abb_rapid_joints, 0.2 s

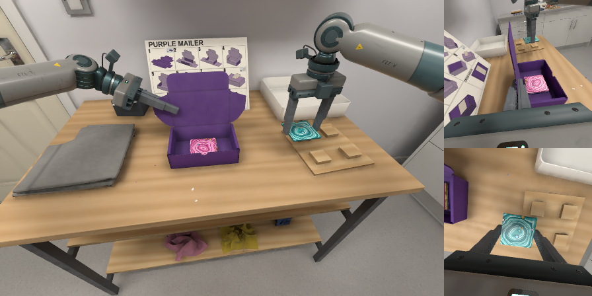R joints 99 54 -83 105 -81 103 -129, 572 -333 106, 0 -1 -100, 3 -100 1, 89. L joints 101 37 -105 79 -23 54 -75, 698 55 137, -4 -87 -50, -100 4 0, 2. Torso joints 529. Base. Camera 138 -14 460, 73 -11 -67, -16 -99 0
T_ROB_R: MoveAbsJ [99.1,54.5,-83.2,105.3,-81.3,102.6,-129.4], vmax, fine, tool0;
T_ROB_R: g_MoveTo 88.8;
T_ROB_L: MoveAbsJ [100.5,37.0,-104.7,79.1,-22.6,53.9,-75.2], vmax, fine, tool0;
T_ROB_L: g_MoveTo 2.5;
Set_torso [528.6];
Set_base [0.0,0.0,0.0];

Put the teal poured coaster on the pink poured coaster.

T_ROB_R: MoveAbsJ [98.8,45.7,-82.8,103.5,-80.8,101.5,-121.5], vmax, fine, tool0;
T_ROB_R: g_MoveTo 79.1;
T_ROB_L: MoveAbsJ [100.5,37.0,-104.7,79.1,-22.6,53.9,-75.4], vmax, fine, tool0;
T_ROB_L: g_MoveTo 0.0;
